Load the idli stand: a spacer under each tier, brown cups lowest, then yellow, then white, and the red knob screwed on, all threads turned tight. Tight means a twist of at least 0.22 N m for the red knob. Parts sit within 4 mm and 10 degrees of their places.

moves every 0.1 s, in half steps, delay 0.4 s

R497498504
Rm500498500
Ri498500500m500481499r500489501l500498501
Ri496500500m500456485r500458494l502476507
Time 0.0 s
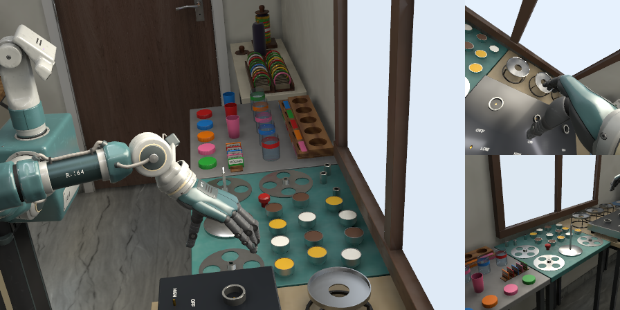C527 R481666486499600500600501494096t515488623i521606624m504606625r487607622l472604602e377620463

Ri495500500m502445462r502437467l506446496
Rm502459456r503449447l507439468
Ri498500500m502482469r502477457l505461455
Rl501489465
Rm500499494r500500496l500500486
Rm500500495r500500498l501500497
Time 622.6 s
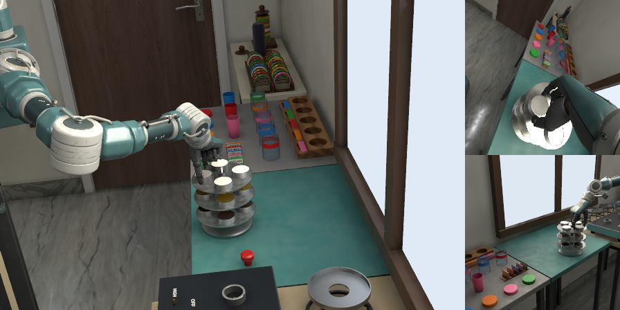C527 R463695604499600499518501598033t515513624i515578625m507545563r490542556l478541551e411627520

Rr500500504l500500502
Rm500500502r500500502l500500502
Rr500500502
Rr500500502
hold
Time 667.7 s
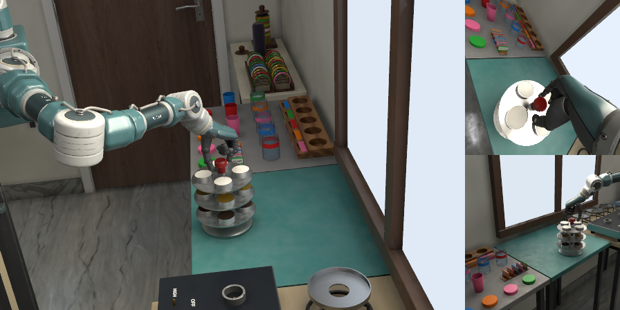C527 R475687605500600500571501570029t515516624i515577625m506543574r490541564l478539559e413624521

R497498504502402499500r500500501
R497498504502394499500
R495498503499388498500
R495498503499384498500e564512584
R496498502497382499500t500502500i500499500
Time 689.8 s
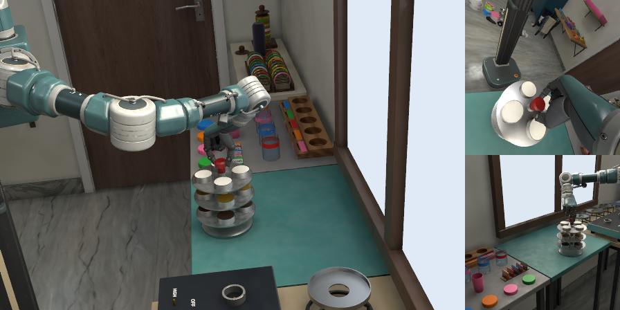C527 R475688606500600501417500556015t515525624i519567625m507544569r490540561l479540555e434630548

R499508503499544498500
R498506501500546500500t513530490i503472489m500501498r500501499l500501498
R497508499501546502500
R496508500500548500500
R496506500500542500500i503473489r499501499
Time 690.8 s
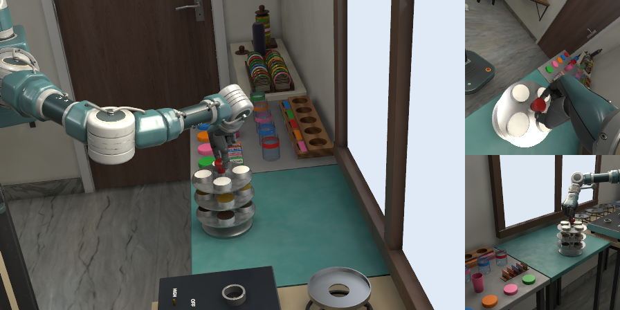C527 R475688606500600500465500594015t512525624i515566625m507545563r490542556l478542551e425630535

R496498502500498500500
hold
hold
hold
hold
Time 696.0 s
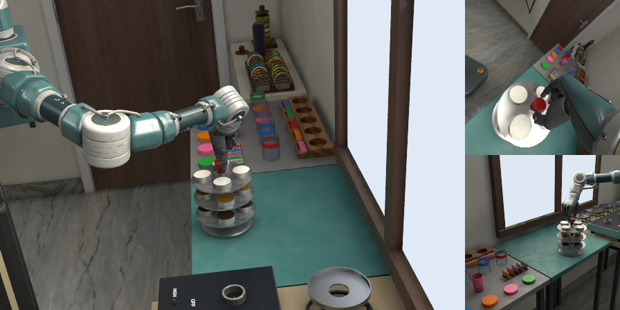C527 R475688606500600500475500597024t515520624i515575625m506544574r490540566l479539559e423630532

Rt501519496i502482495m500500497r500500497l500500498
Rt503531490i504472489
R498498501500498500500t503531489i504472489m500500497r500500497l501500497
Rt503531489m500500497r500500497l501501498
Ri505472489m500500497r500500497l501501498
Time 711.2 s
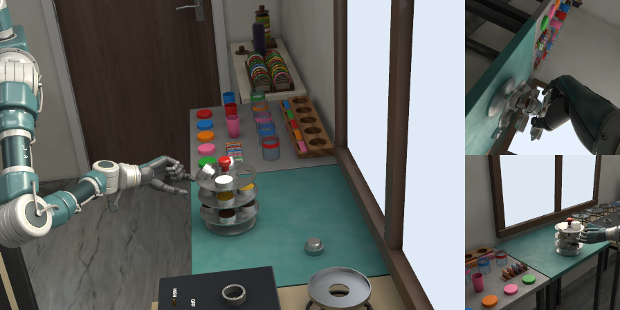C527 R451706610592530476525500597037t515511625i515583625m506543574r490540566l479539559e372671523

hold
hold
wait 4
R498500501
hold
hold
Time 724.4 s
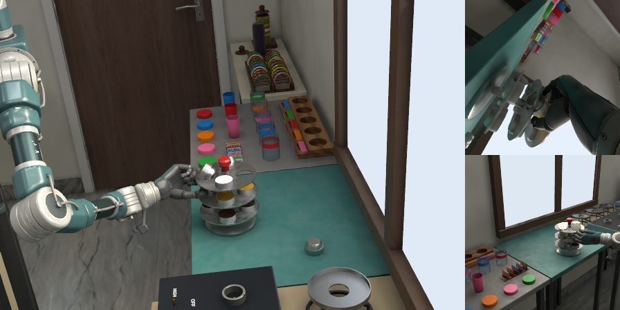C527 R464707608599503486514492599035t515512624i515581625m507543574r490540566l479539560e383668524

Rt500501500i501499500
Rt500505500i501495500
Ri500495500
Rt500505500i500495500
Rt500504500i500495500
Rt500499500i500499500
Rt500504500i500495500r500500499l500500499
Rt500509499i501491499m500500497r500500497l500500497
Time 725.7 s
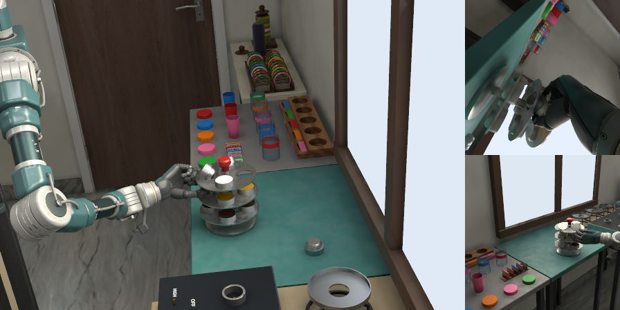C527 R464707608599504487513492599027t515517624i515576626m507543572r490540564l478539558e383668524

Rm500500497r500500497l500500498
hold
Rm500500497r500501497l500501498
hold
R498498501499500498500
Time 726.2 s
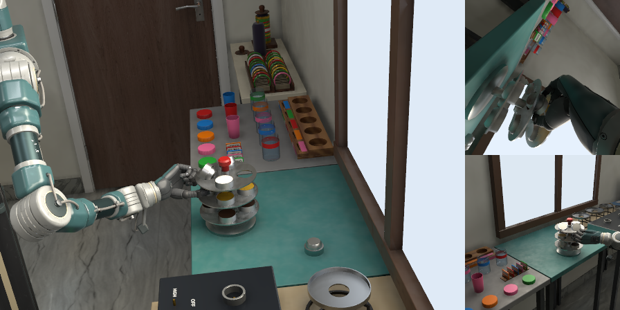C527 R464707608599504487513492599027t515517624i515575625m507544568r490540561l479540555e383668524

R498496501498500496500m500501498r500501499l500501499
R496494502499500494500
R495494503497500490500
R495498503497500486500i502488498r499501499
R495500503496500480500
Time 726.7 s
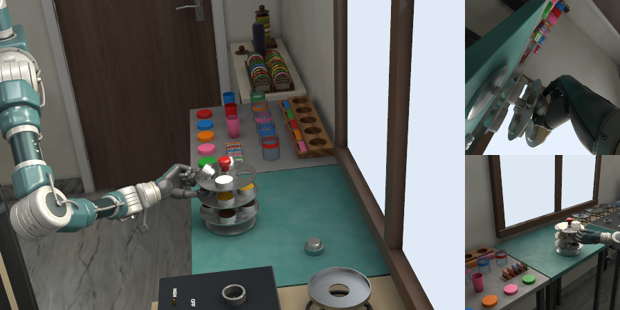C527 R464707608599503487513492599027t515517624i515575625m507544564r490541557l479541552e383668524

R496502505495500478500
R497502504494500476500
R498502501494500476500
R498504501494500476500
R498504501495500478500
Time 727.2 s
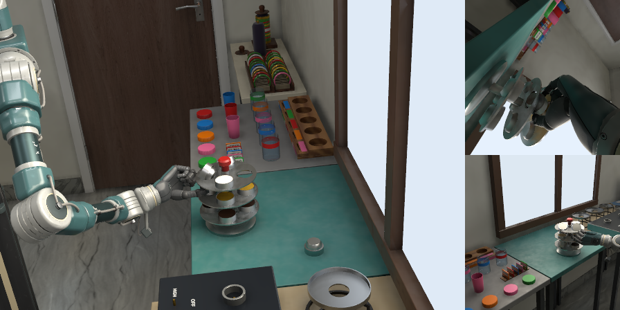C527 R463706608599491487512493599027t516517624i515575625m507545563r490542556l478542551e382669525

R498504501496500480500
R498504501496500484500
R498504501498500488500
hold
hold
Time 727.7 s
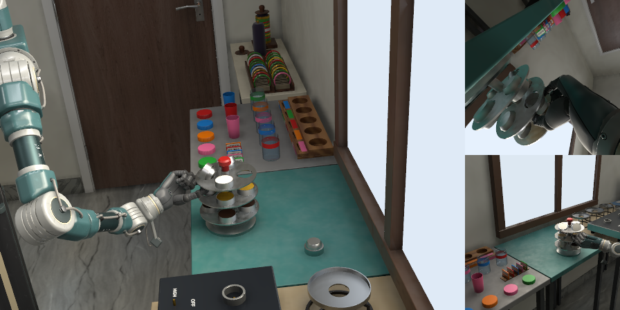C527 R463706609595471488511495599027t516517624i515575625m507545563r490542556l478542551e382674529

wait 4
R496500502
R496502502
hold
R498502501
R498502501
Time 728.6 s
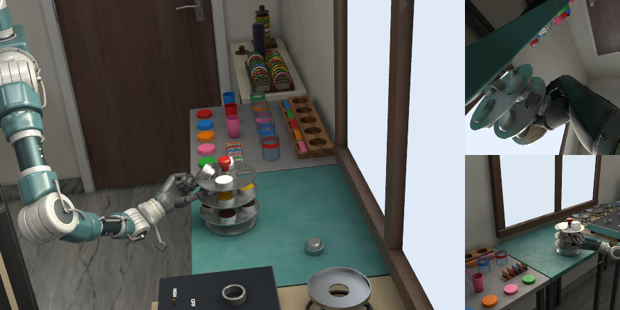C527 R463707608593464488511496599027t516517624i515575625m507545563r490542556l478542551e383676531

hold
hold
Rt500508499i500492499
R498500501t500502500i500498500
Rt500499500i500501500
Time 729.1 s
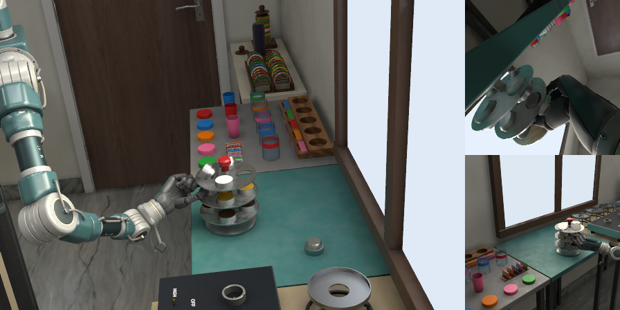C527 R463707609593465488511496599027t516517624i515575625m507545563r490542556l478542551e383676532

Rt500499500i500501500
Rt500498500i500502500
Rt500497500i500503500
Rt500496500i500505500m500499502r500499502l500499501
Rm500499506
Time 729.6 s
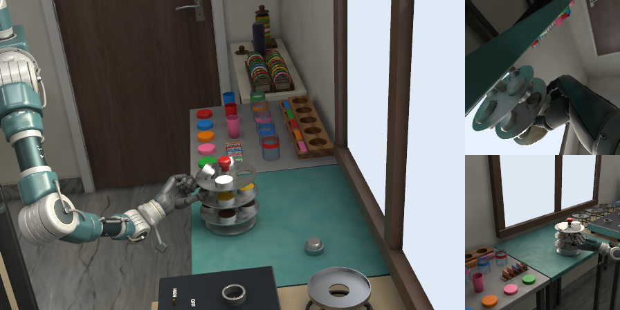C527 R463708609593465488511496599029t515516624i515576626m507545563r490542556l478542551e383676532

Rm500499508r500499506l501498505
Rm500499507r500499504l500500504
Rm500500505l500499503
Rm500501503r500500502l500500502
Rr500500502
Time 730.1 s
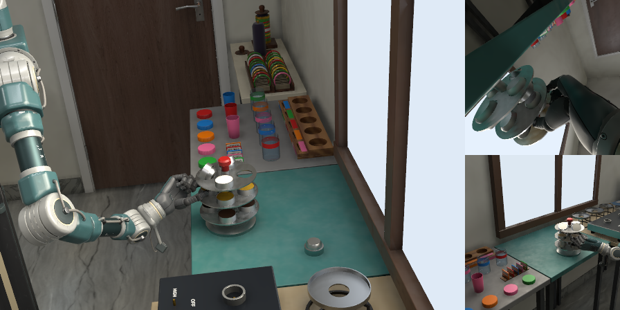C527 R463708609593465488511496599035t515512624i515581626m507543567r490541558l478541553e383676532

Rm500500501r500500502l501500502
Rr500500502
Rr500500502
Rr500500502l500500501
hold
R492496502496500505500
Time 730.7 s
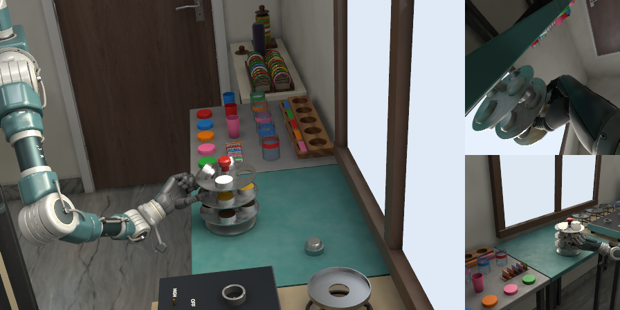C527 R463708609593465488511496599036t515512624i515582626m507543574r490540564l479540558e383676532

R486494503492500511500
R477492503492500520500
R469490505499500528500e490470469
R461488507503502541500e489466465
R456488512507504553500
R456490523508510559500
R460492537510518558500
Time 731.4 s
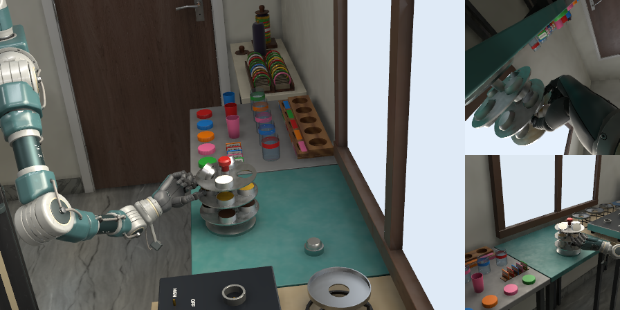C527 R461707609595471489511500599036t515512624i515582626m507543574r490540566l478540559e381674529

R471496552512528557500e507538535
R481500559514534556500e549544558
R494504566515540551500e577548582
R507508569515546542500e583552606
R525512573513552529500e579556633
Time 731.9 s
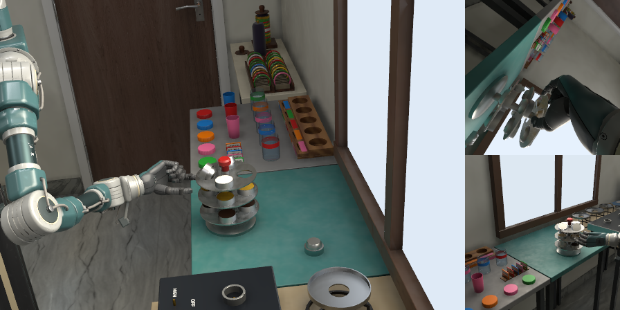C527 R452706613598514482518500598036t515512624i515582626m507543574r490540566l478540559e377670524

R543514573508558516500e560556654
R554516569505562506500e538552663
R556516563503562501500
R556518543498556496500
R558520517492548493500
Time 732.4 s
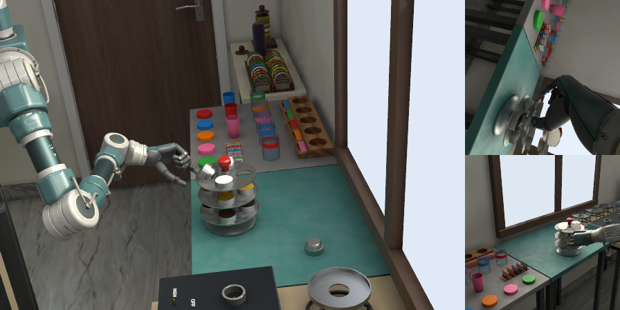C527 R451709627573552456552500586036t515512624i515582626m507543574r490540566l478540559e393683547

R561526488484542490500
R561528470478538489500
R550522467479530491500
R534514475485522492500
R518508486491512496500
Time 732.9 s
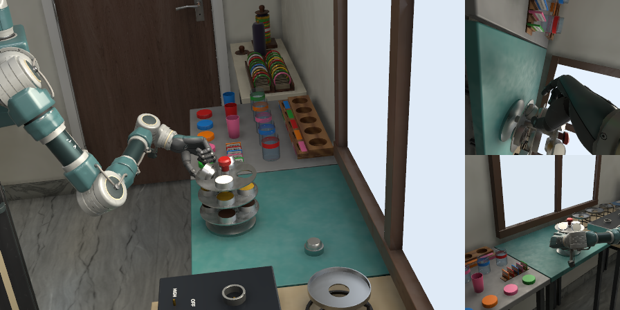C527 R464714639543552426586500551036t515512624i515582626m507543574r490540566l478540559e400691583

R508504494495506498500
hold
hold
hold
hold
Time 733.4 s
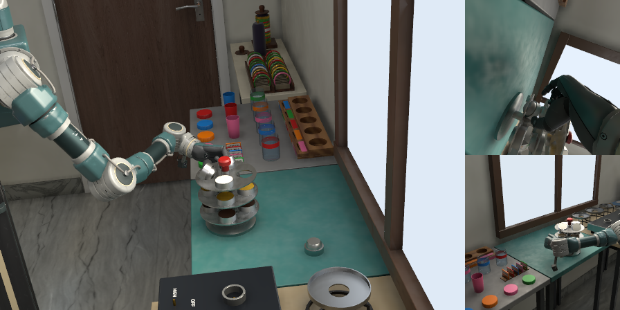C527 R475719632526538411596500528036t515512624i515582626m507543574r490540566l478540559e404689594

hold
R497500499
R499500494496500502500
R500502491495498503500
R502502490493498504500
R500502491491498505500
R502502490491500505500
R501502488493498504500
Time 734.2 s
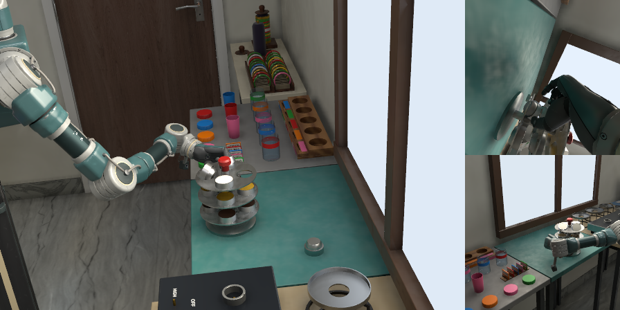C527 R476719631525537411596501528036t515512624i515582626m507543574r490540566l478540559e405689594

R501502488493498504500
R499502489493498504500
R500504491493500504500
R502502490493500504500
R502502490493498504500
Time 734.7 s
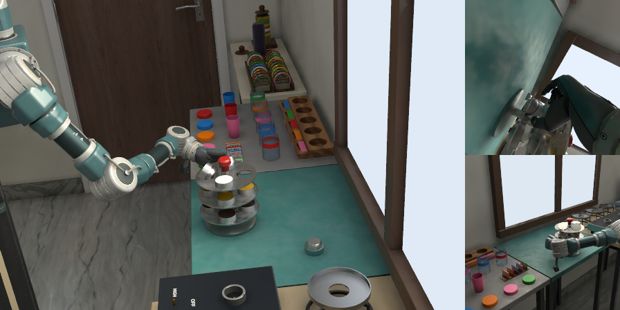C527 R476720628525532409596507529036t515512624i515582626m507543574r490540566l478540559e405688593

R501500488
R499500489
R501498488e506496490
R500500491498500501500e507494492
R501498493
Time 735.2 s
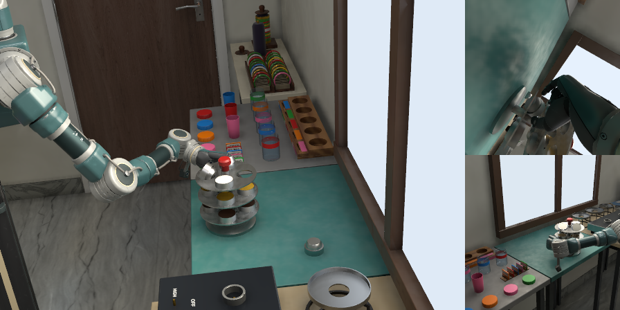C527 R477721625525527407595512529036t515512624i515582626m507543574r490540566l478540559e406688591

R499500494
R500498496
R498500496
R499498498
Rt500504500i500496500
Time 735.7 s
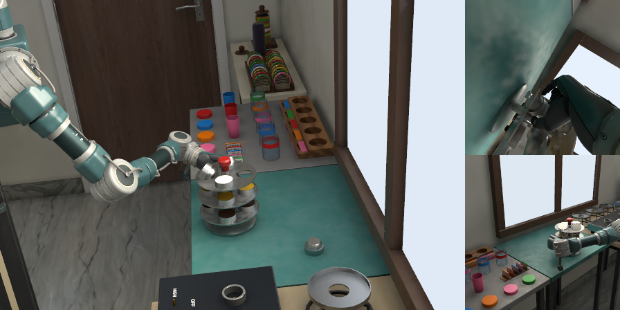C527 R478721623526526407595513530036t515512624i515582626m507543574r490540566l478540559e406688589

Rt500505500i500495500
Ri500495500
Rt500504500i500495500
Rt500504500i500495500
Ri500500499
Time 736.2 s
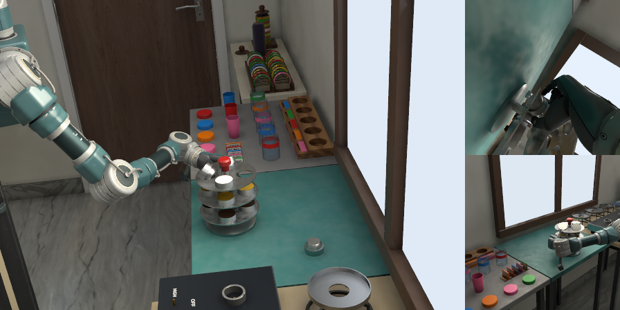C527 R478721622526526407595513530033t515513624i515580626m507543574r490540566l478540559e406688588

Rt499502500i500496499
Rt500506499i501492499m500500498r500500498l501500499
Rt500510498i501487498m500500497r500500497l501500497
Rm500500497
Rt500511498i501487498m500500497r500500497
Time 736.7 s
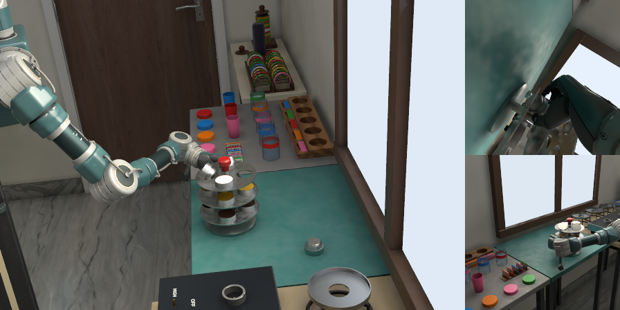C527 R478721622526526407595513530027t516517624i515577625m507543574r490540566l478540559e406688588

Rm500500497r500500497l501500498
Ri502488498m500500497l501500498
Rm500500497r500500497l500500498
hold
Rt501511499m500500497r500501497l500500498
hold
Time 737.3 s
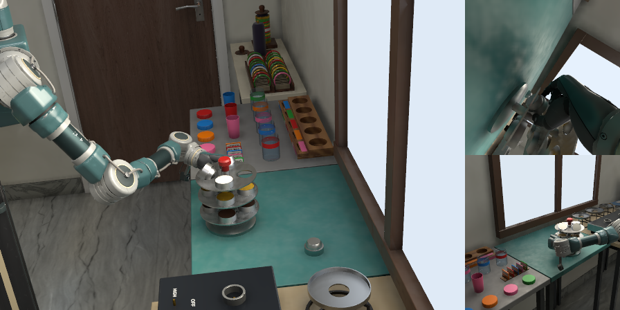C527 R478721622526526407595513530026t515518624i514574625m507543569r490540562l479540556e406688588

hold
Rm500501498r500501498l500501499
R496496500499498498500
R496494500497496499500
R496494500496494497500m500501499r499501499l500501499
R496496500495492496500
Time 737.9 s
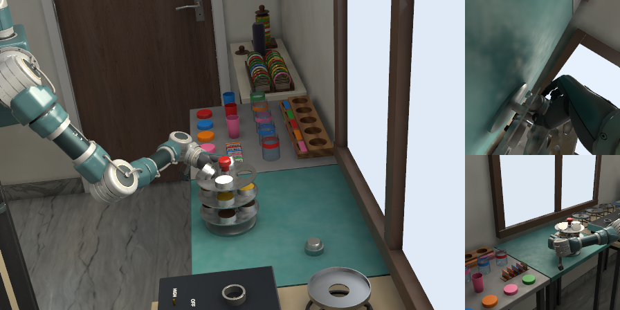C527 R478721622526526407595513530025t515518624i515575625m507543565r490541558l479540553e406688588

R495498503492488493500
R495500503489486492500
R494500501489484492500
R493500499489482492500
R493500499489482492500
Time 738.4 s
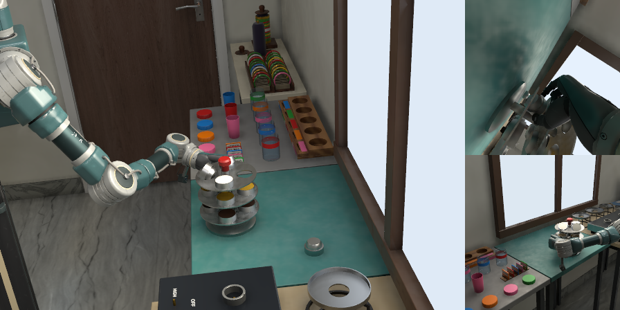C527 R478720621530523408593512534026t515518624i515574625m507545562r490542556l478541551e406688586

R493502499488482490500
R494504501488482490500
R493502499488482490500
R495502498488482490500
R495502498488484490500
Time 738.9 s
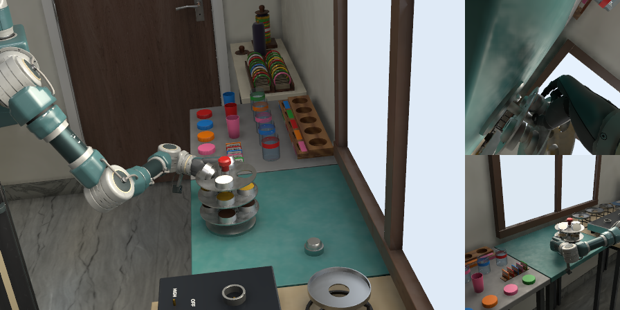C527 R477720622545512411588510546026t515518624i515574625m507545562r489542556l478541551e405688581

R496502497488484490500
R495504498489484492500
R495504498489484492500
R495506498489484492500
R495506498490486494500
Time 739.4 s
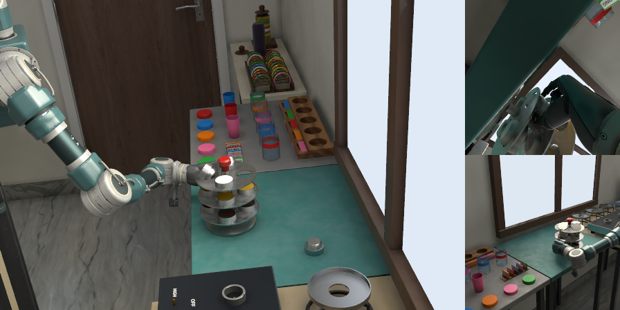C527 R477720622558499419581508558026t515518624i515574625m507545562r489542556l478541551e404688575

R495506498493490495500
hold
R498500501
hold
hold
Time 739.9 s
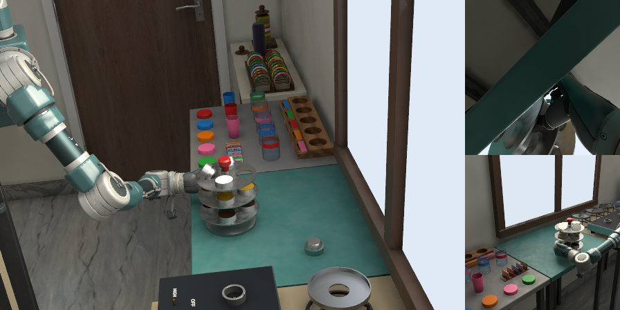C527 R476721621568488428573509567026t515518625i515574625m507545562r489542556l478541551e404687571

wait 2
R498500501497500499500t502512498r500501500
R498500501496500497500
R498502501495500496500
hold
R498502501496500497500
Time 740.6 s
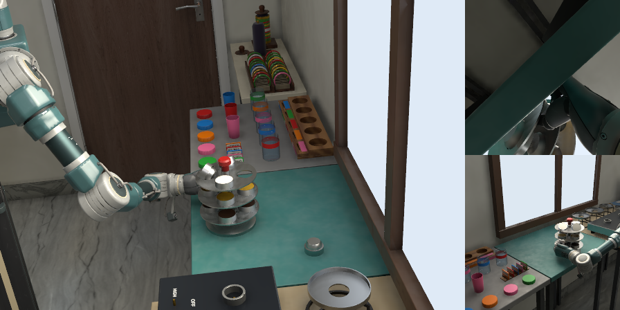C527 R476721621569487428573509568026t515518624i515574625m507545562r489542556l478541551e404687570

hold
R496500502499500498500t500510498i500490498
Rt500505499i500495499
Rt500499500i501500500
Ri501501500
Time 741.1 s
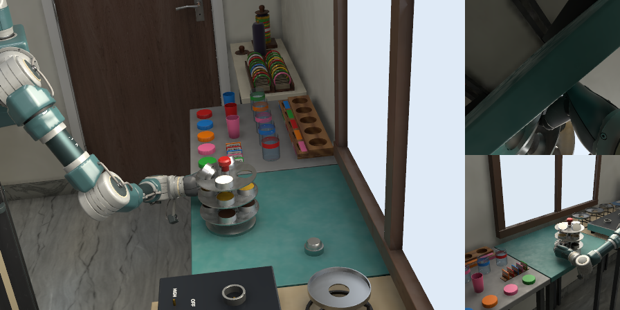C527 R477722621568483429573509568026t516518624i515574625m507545562r490543556l478542551e404687571

Rt500498500i500502500
Rt500498500i500502500
Rt500497500i500503500
hold
Rm500499505r500498504l501499504
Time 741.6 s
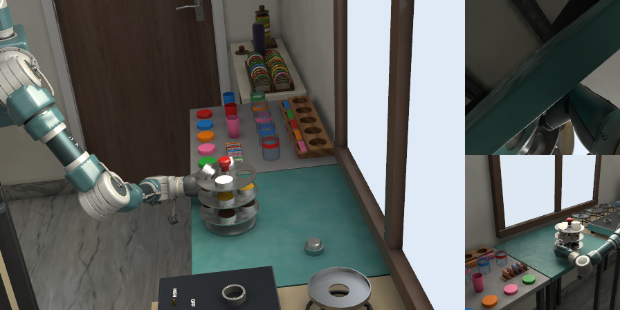C527 R476722621568483429573509568029t516516624i516576625m507545562r490543556l478542551e404687571

Rt499499500m500498507r500499503l500499503
Rt499500500i500501500m500499508r500498507l501498506
Rm500500506l500500503
Rm500500505r500500504l500500503
Rr500500502l500500502
Rr500500502
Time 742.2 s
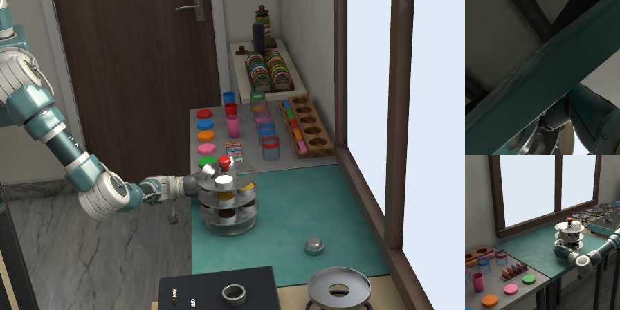C527 R476722621568483429573509568033t516513624i515579625m507544568r490541559l478540554e404687571

hold
R496498502502500499500t500499500i500502500l501500501
R493496508511500494500r500500501e505500504
R486492516520500494500
R480488522524500503500
R474484527527500517500
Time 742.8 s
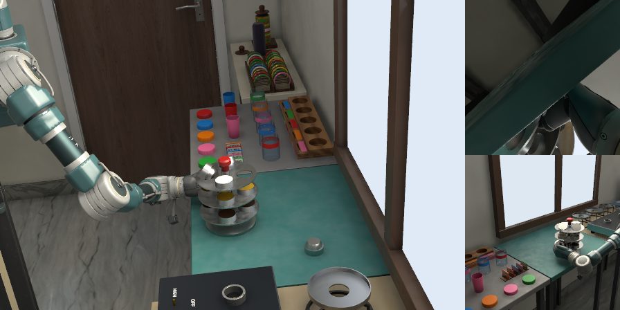C527 R476722621568483429573509568033t515514624i515580625m507543574r490540565l478540559e404687571

R469480532534500530500
R467474536541500539500
R470470534545500542500e497496486
R475470529541500539500e501496488
R482476521531500529500l500499500e501496493
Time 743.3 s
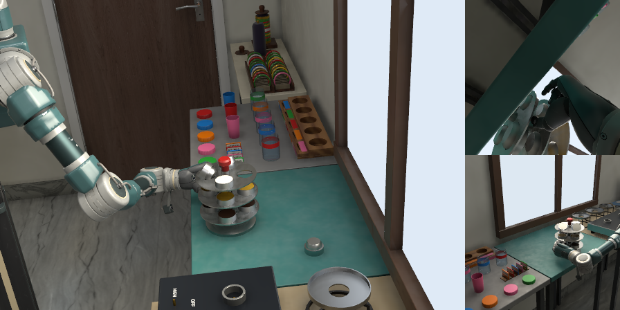C527 R472720626568500427573500568034t515513624i515581625m507543574r490540566l479540559e403688571

R485486515519500519500e500500496
R492492506509500509500
hold
R498498501
R496500502500500500500
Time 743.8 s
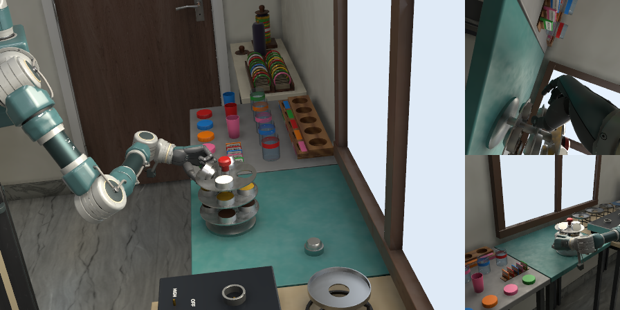C527 R466716633562543434573500568034t515513624i515581625m507543574r490540566l479539559e402688568

hold
hold
R498498501
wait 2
R490486507499496498500t500498500i500501500
R482470514498492496500
R474454520495488496500
R471446522495486494500
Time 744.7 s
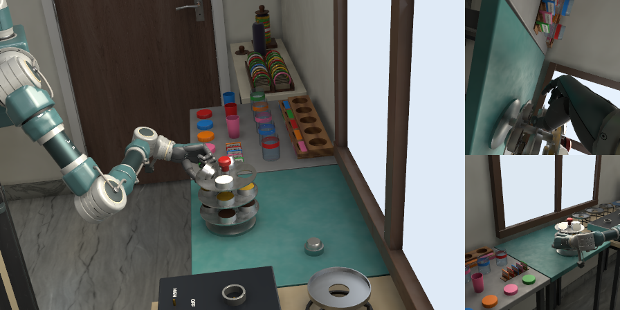C527 R466715634560547436573500568035t515513624i515581625m507543574r490540566l478539559e402687568

R467442524494484492500e519488497
R467442524494484492500e537474497
R474452520495486494500e543470500
R481464515495490496500e535474502
Re519486501
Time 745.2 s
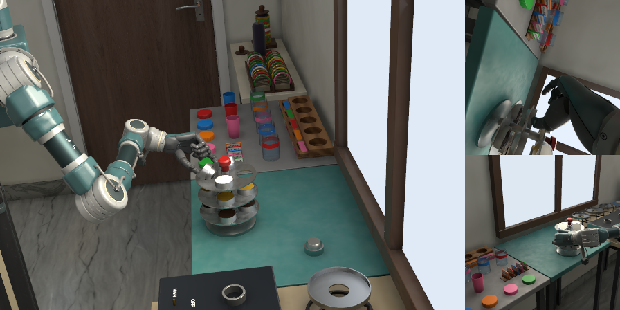C527 R461706638567543440567500575037t515511624i515582625m507543574r490540566l478539559e403687568

R493492504
hold
hold
hold
R499498503
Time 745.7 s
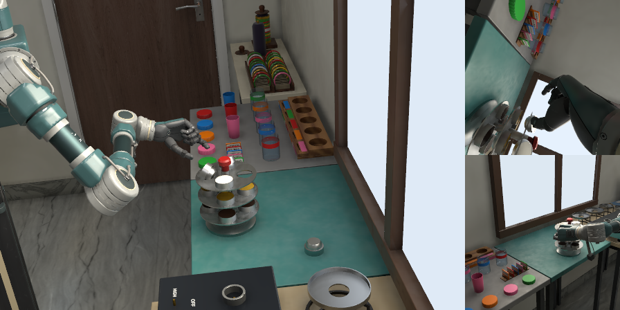C527 R457697641574538445560500580037t515511624i515582625m507543574r490540566l478539559e411681567

R505494504503500496500
R511486508510496493500
R517474511518494486500
R524462517526490482500
R531450524531486477500
R534436530535480472500
R533422532541476470500
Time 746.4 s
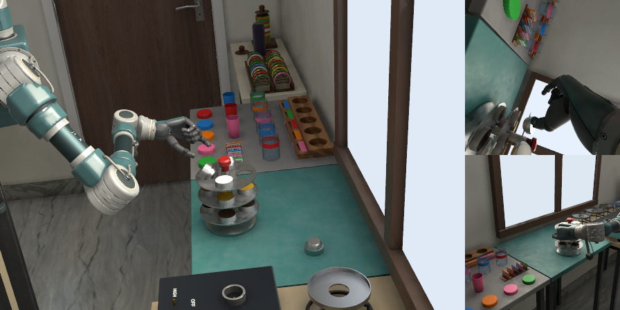C527 R459695642576538447558495581037t515511624i515582625m507543574r490540566l478539559e411681567

R528412535544468468500e506480465
R518406538541460467500e506478463
R506402542539454466500e508474460
R493400542535448468500e510466459
R479404542528440472500e509464457
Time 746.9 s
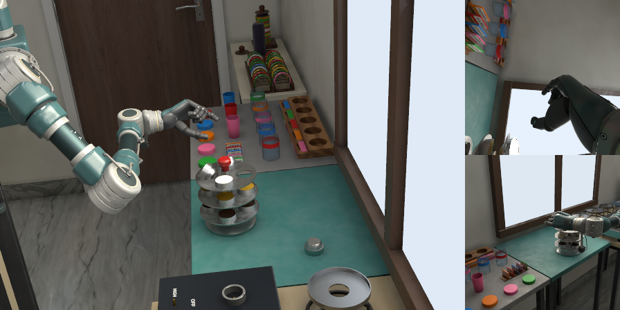C527 R468680650590532471541459581037t515511624i515582625m507543574r490540566l478539559e414677562

R465416541517436476500e507462453
R452436537505434479500e505462454
R444456532494434485500e505458454
R441480522482438491500e503458453
R445504511470444498500e499458455
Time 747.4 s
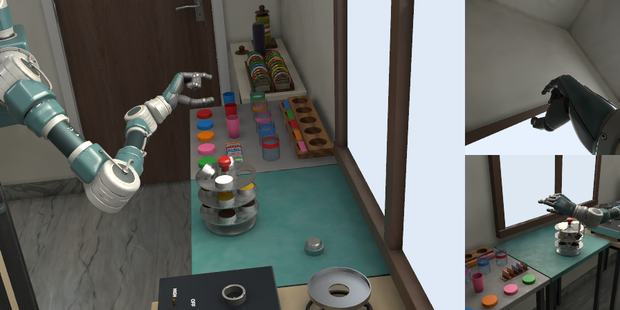C527 R467655662598509520492431572037t515511624i515582625m507543574r490540566l478539559e416671553

R453526500459452503500e497458456
R466542486452464507500e497456459
R481554472447476510500e496458462
R492558459445486511500
R507558449444498514500
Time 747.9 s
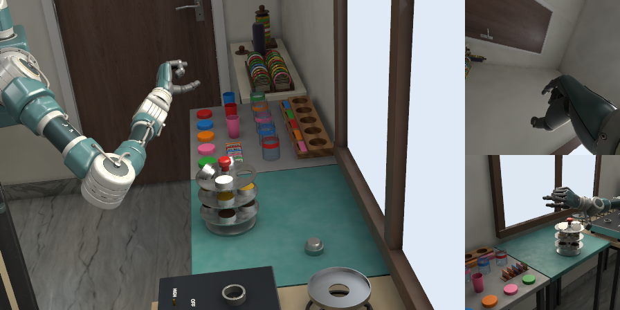C527 R454649669575508565451442564037t515511624i515582625m507543574r490540566l478539559e416661542

R516552440447508514500
R524548433450516513500
R527540431456520512500
R530530432462522509500
R528520438470522507500
